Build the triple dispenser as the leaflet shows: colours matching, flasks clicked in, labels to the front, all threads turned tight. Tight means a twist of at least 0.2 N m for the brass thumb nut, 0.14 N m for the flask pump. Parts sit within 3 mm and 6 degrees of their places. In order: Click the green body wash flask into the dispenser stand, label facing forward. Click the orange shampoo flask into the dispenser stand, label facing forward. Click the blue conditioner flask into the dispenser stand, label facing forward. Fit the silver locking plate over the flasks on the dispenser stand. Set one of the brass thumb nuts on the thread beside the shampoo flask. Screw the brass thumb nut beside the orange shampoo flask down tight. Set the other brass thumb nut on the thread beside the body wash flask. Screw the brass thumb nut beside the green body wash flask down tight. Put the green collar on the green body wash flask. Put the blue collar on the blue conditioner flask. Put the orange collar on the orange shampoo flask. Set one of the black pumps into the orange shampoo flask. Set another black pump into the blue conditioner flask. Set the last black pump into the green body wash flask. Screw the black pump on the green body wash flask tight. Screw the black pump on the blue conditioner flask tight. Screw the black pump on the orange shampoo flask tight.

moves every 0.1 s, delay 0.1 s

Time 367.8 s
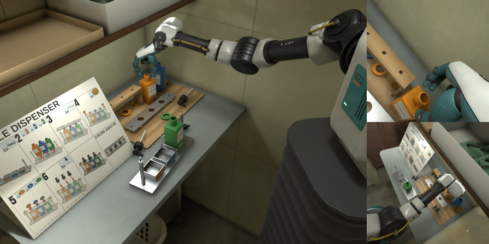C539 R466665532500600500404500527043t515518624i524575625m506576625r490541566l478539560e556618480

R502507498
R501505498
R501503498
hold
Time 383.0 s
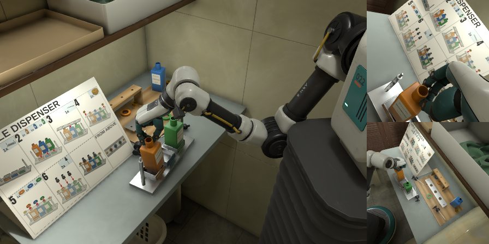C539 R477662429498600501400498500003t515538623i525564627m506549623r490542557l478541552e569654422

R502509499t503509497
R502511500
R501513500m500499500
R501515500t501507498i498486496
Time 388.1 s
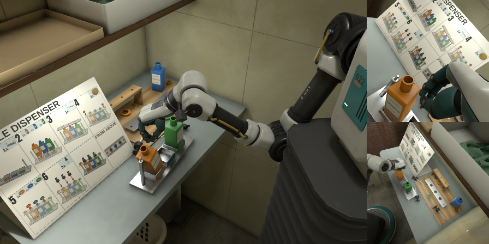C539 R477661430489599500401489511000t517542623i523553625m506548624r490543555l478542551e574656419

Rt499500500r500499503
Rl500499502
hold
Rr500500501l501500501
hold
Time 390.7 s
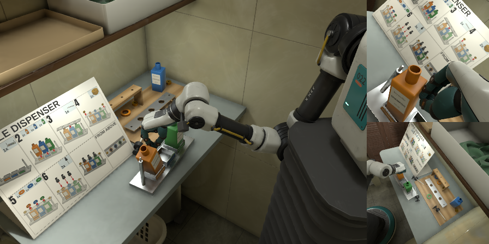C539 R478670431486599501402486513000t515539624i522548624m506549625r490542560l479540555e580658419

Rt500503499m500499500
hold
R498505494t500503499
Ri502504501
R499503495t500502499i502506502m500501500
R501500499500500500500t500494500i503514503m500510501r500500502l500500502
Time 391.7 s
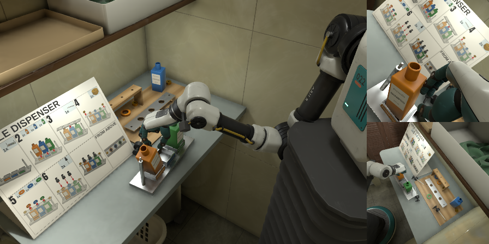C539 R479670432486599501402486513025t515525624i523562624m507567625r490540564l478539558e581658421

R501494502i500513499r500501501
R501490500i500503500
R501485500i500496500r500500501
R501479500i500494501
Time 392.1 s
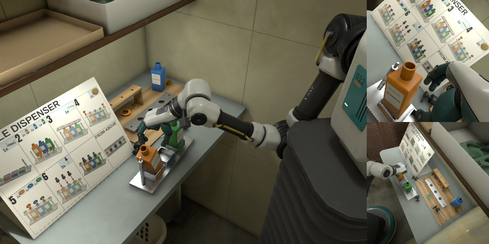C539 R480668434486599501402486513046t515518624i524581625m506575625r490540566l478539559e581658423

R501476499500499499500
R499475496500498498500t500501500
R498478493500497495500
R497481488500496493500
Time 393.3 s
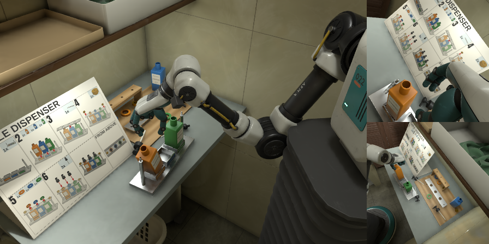C539 R478653428500600500400500505042t515518624i524575626m506575625r490540566l478539559e564652419

R501484505502506498500
R501476508503508498500
R502472511504510498500
R502474510504510498500
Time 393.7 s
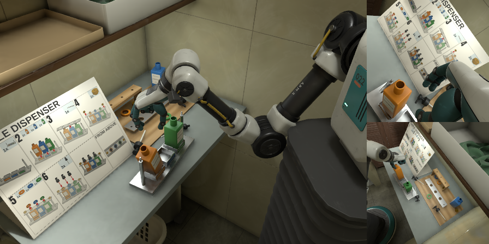C539 R478648431502600502401502512042t515518624i524575626m506575625r490540566l478539559e560650418

R502479508503508498500
R501488503502504499500
R501494501
hold
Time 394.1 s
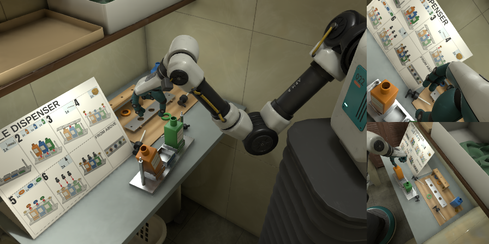C539 R479640435505600506403503523042t515518624i524575626m506575625r490540566l478539559e555646417

hold
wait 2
B499499504
B496497516
B492493533
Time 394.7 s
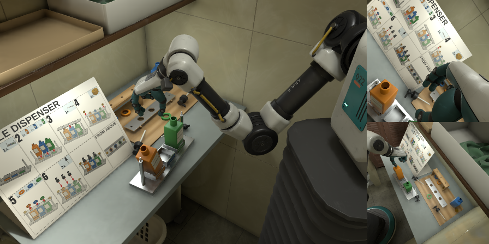C539 R479639434505600507403503523042t515518624i524575626m506575625r490540566l478539559e554646417

B489489549
B487486560
B486485566
B486485566
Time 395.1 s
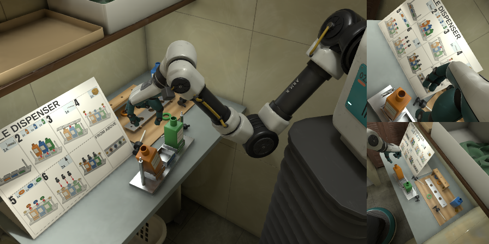C539 R477639421504600507401503510042t515518624i524575626m506575625r490540566l478539559e554646414

B487487560
B489489550
B492492536
B496496518
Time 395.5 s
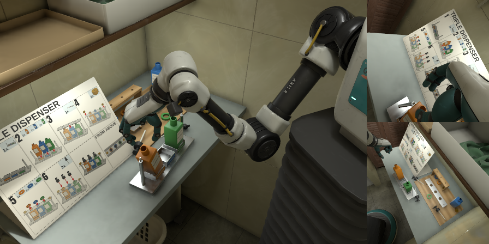C539 R476639404503600508400503492042t515518624i524575626m506575625r490540566l478539559e553646410

hold
hold
hold
hold
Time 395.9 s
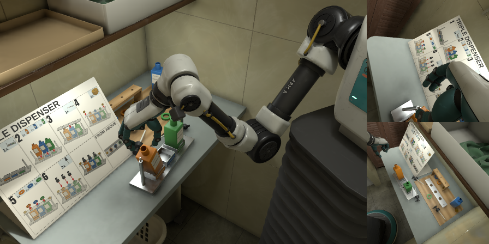C539 R476639400502600508401503488042t515518624i524575626m506575625r490540566l478539559e553646409

hold
R500503505502504500500
R498508510504508499500
R496515516507512498500
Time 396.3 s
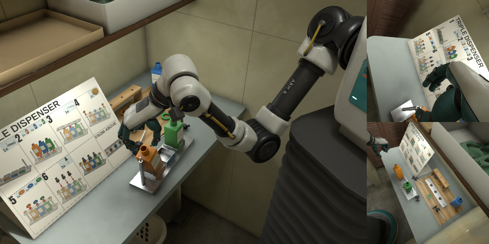C539 R476639401502600508401503489042t515518624i524575626m506575625r490540566l478539559e553646409

R495519521509516498500
R494522523510519499500
R494522524510519500500
R495519520509517500500
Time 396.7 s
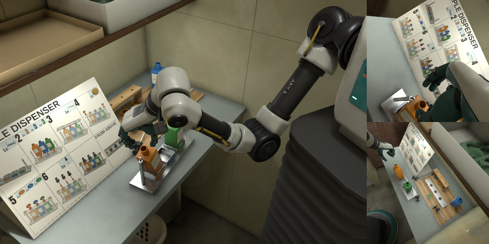C539 R474648410509598519401506513042t515518624i524575626m506575625r490540566l478539559e554647412

R497515516508514500500
R498511510506510500500
R500508506503508500500
R502507503502507500500
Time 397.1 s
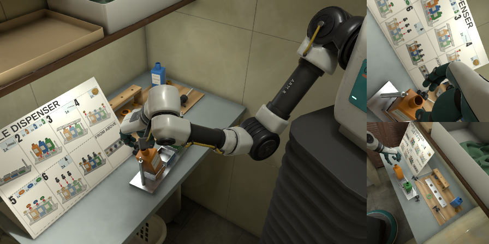C539 R472655417514595527406504533042t515518624i524575626m506575625r490540566l478539559e554647413

R503505502502506500500
R502503500
hold
hold
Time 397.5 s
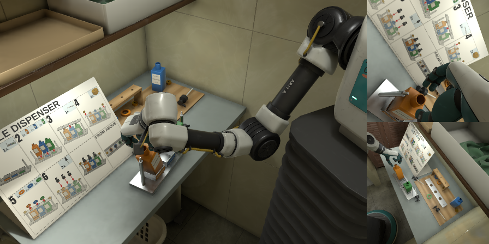C539 R472658419516595528409503542042t515518624i524575626m506575625r490540566l478539559e554648413

hold
hold
hold
R502497500
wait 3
R502500500499501500500
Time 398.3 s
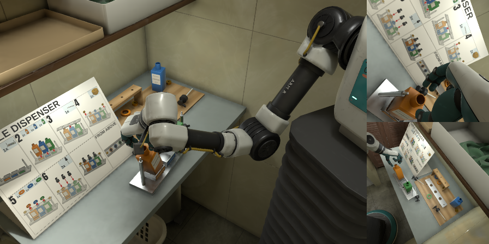C539 R472658419516595528409503541042t515518624i524575626m506575625r490540566l478539559e554648413

R502503501499502501500
R503506502
R503508502500501500500
R503508502
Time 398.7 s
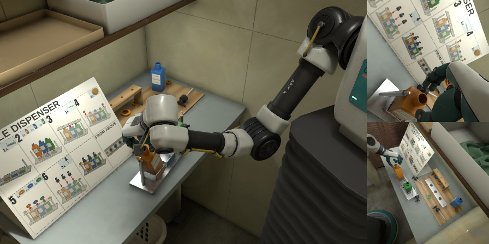C539 R472660419516595527410503543042t515518624i524575626m506575625r490540566l478539559e555648414

R503508502
R503507502
R503505501
R502502500
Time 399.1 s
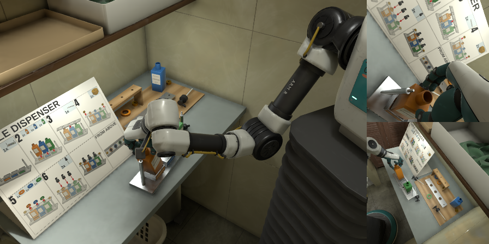C539 R473664421517595527410504543042t515518624i524575626m506575625r490540566l478539559e557650416

hold
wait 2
Rt500504500i500495500m500496500
hold
Ri500494500m500496501
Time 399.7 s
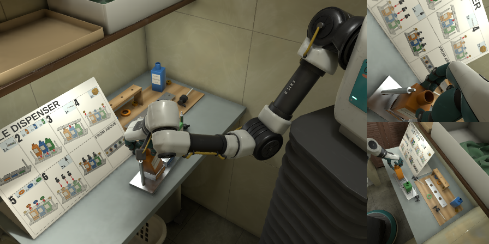C539 R473665421517595527410504543038t515520624i524573626m506573625r490540566l478539559e558650416

Rt500501500i500498500m500499500
Rt501506499i500497499m500498499r500500499l500500499
Rt501507499i500497499m500498499r500500497l501501498
Rt501507499i500496499m500497499l501500497
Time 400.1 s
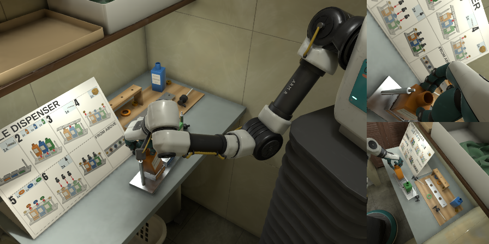C539 R473665421517595527410503543035t515521624i524571626m506571625r490540566l478539559e557650416

Rr500500497l501500497
Rt500506499i499496499m500496499r500500497
Rt500507499i499496499r500500497l500501498
Rt500508498i499495499m500495499r500501497l500501498
R502498499t501509498i499494499m500494499l500501498
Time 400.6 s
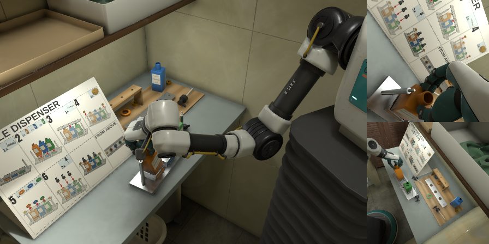C539 R473665421516595527410503543029t515525624i524569625m506570625r490540561l479540555e558650416

R503496498t501510498r500501498l500501498
R503495497r500501498l500501498
Rt500508499i500495499m500495499r500501498
Rt500506499i500496499m500496499l500501499
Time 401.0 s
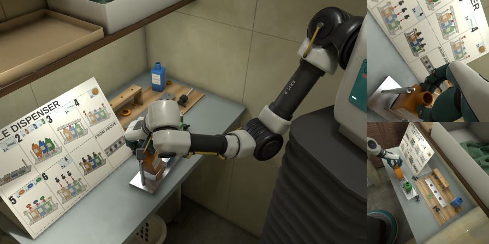C539 R474664420516595527410503543029t515526624i523569625m506570625r490541558l478541552e558650415

R502498499499500500500r500501498
Rl500500499
Rr499501499
R501498499
hold
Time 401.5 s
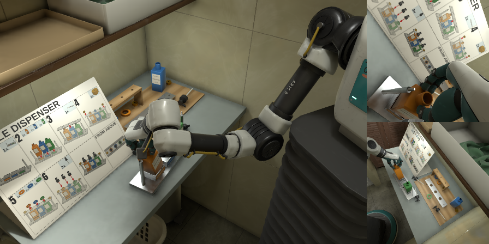C539 R474664420516595526410503543029t515525624i524568625m506570625r490542556l478542551e558650415

hold
R501499500
R501500500
hold
hold
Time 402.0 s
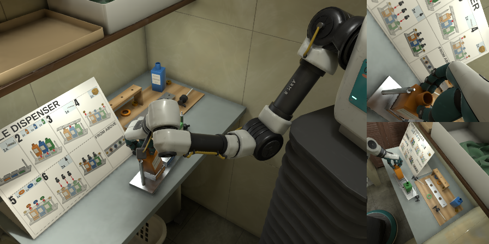C539 R474664420516595526410503543029t515525624i524568625m506570625r490543556l478542551e558650416

hold
Rt501505499i500497500m500497499r500500501l500500501
Rt500500499i500501500m500500499r500500503l500500503
Rt500495500i500505500m500504500r500498508l501498506
Rt500493500i500507500m500505500r500499506
Ri500506500
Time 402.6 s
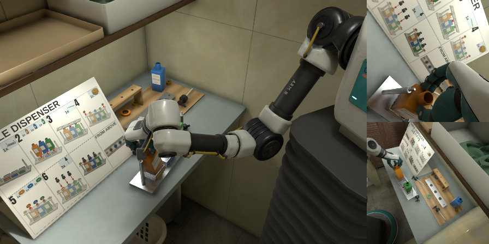C539 R474664420516595526410504543035t515523624i524571625m506572625r490541562l478540555e558650416

Rr500500502l500500502
Rr500500502
Rl500500502
Rr500500501
R502495498r500499501
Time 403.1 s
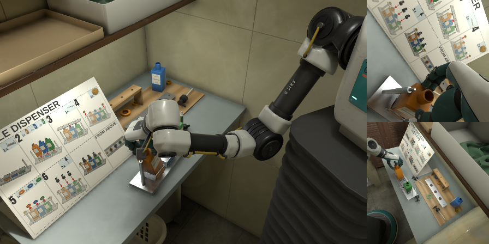C539 R474664420517595526410504543043t515518624i524576625m506575625r490541565l478540559e558650416

R502494498l501499501
hold
hold
R501498499
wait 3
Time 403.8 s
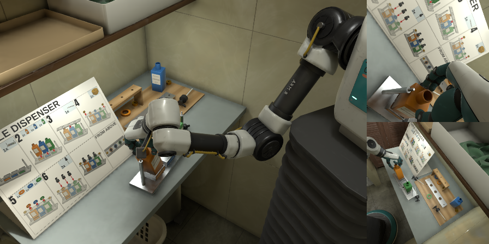C539 R474663420517595526410504543043t515518624i524576625m506575625r490540566l479539560e557650415

R501498500t500504500i500496500m500495500
R500498500
Rt500504500i500496500m500495500
Rt500504500i500496500m500495500
Ri500496500m500495500
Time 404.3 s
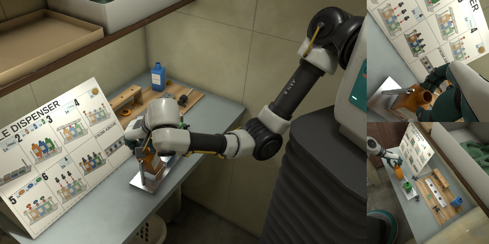C539 R473663420517595526410504543034t515522624i524571625m506570625r490540566l479539560e557649415

Rt500503500i500496500m500495500
Rt500503500i500496500m500495500
Rt500503500i500496500m500495500
Rt500503500i500496500m500495500
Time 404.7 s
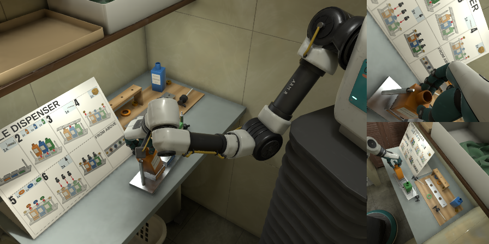C539 R473663420517595526410504543024t515526624i524566625m506563625r490540566l479539560e557649415

Rt500504500i500496500m500495500
Rt500504500i500496500m500499500
Rt500499500i500495500m500501500
Rt500504499i500499499m500497498l500500499
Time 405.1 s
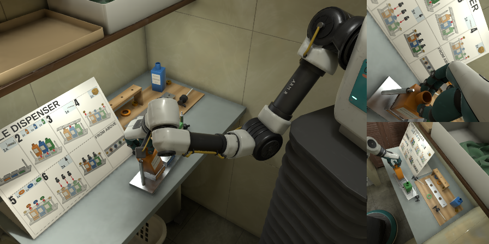C539 R473663420517595526410504543019t515528625i524562626m506560626r490540566l479539560e557649415

Rt501509498i499498499m500494498r500500498l500500498
Rt501509498m500496499r500500497l501500497
Rt501509498i499497499r500500497
Ri499496499m499496498r500500497l501501497
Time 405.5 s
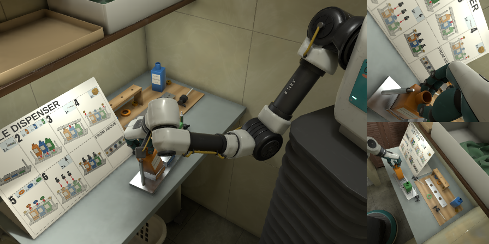C539 R473663420517595526410504543017t515529624i523562625m507559625r490540564l479539557e557649415

R501497500t501510498i500495499m499495498r500500497
R502494500r500500497l500500498
R502492500r500501497l500500498
R502491500
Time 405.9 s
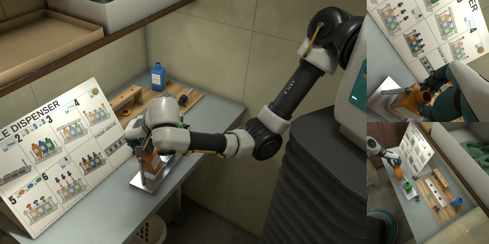C539 R474662420517595526410504543016t515529624i524562626m506558625r490540560l479539555e557649415

R502489500t500508498r500501497l500501498
R501487500
R502487501499500501500
R503490504495500503500t501508498r500501499l500501499
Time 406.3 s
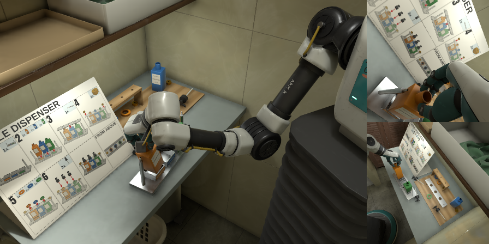C539 R474658420516595526410504543016t515529624i524562626m506558625r490541557l478540552e556649415

R505494508492500504500
R507496510491501505500
R507497510491501505500r500501499
R507497509491501505500
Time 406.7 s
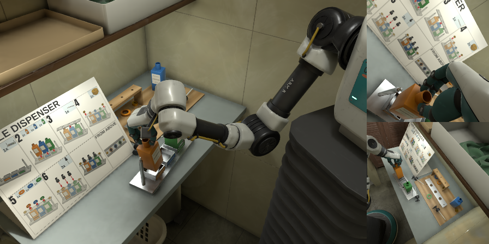C539 R475657423510598515410503544016t515529624i524562626m506558625r490542556l478541551e557650421

R506498509491501505500
R506498508492501505500
R505497506493500504500
R504497504494500503500
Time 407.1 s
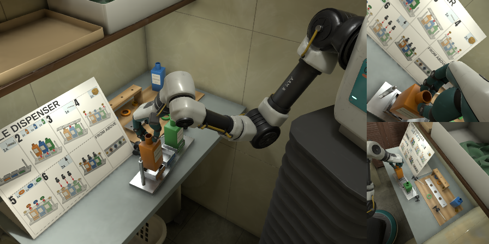C539 R477657427503600503410502544016t515529624i524562626m506558625r490543556l478541551e560653431

R503498503i498494498
R502498501499500501500
R501498499
hold
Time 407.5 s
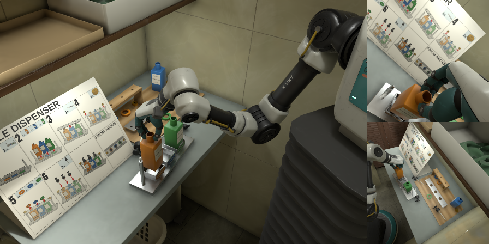C539 R478656428501600499410501544016t515529624i523562625m506558625r490543556l478541551e562654436

hold
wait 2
R500499500
Rt500509498m501497499
hold
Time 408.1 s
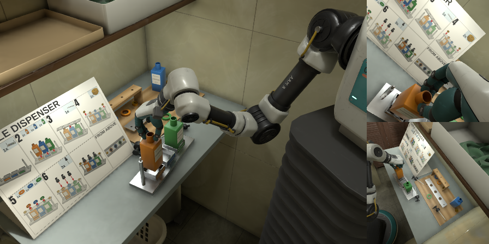C539 R478656428501600499410501544016t515529624i523562625m506558625r490543556l478541551e562654436

hold
hold
R502499500499499500500
R502500500498499501500
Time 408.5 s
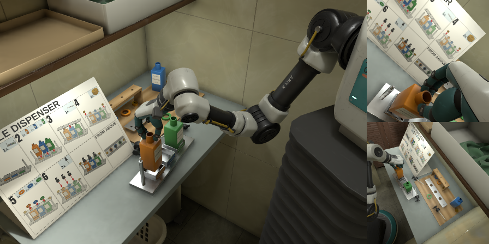C539 R477657428501600499410501544016t515529624i523562625m507558625r490543556l478541551e562654437

R501501501498499501500
R501501500
R501502500t501510497
R501502499
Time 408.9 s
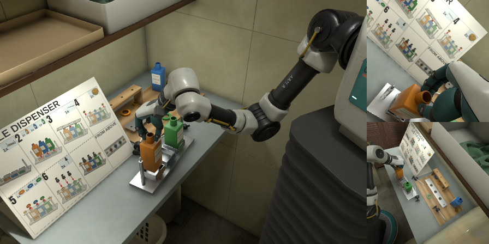C539 R477658428500600497410502543016t515529624i523562625m507558625r490543556l478541551e563654439

R501502499m499496498
R501501499
R501501499
R501502499
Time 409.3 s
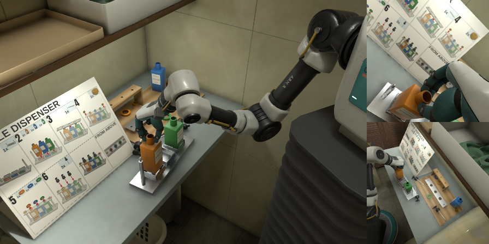C539 R478659428500600497410502543016t515529624i523562625m506558625r490543556l478541551e564654440

R501503499
R501503499
R502503499
R502503500
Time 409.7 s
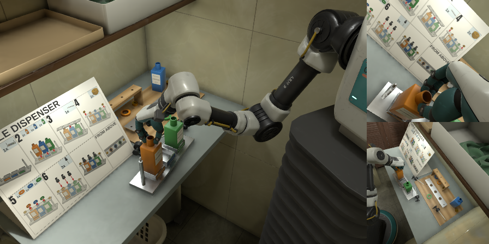C539 R477661428500600496410502543016t515529624i523562625m506558625r490543556l478541551e564655440

R501502500
R500501499
R501500499
R501500499
